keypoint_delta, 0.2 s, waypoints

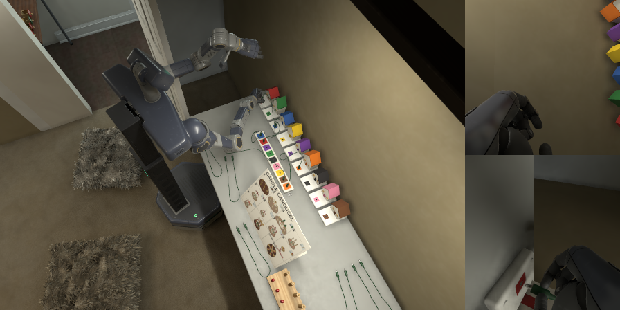R 152 1556 1187, 79 55 28, -38 9 92, 1, tips 18 35 106, 19 56 108, 7 45 63, -10 42 56, -22 42 51. L 68 1055 1066, 23 76 61, -94 0 35, 12, tips 18 -28 106, 18 -65 107, 7 -44 75, -10 -41 66, -21 -39 59. Base. Camera 1607, -3 89 45, 100 3 0

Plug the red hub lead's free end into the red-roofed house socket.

R500504499498501505502501497t500506497i501493496m500500500r500500500l501499500 L500500500496500501504500498t500501500i500500500m500500499r500500500l500500500 B500500500
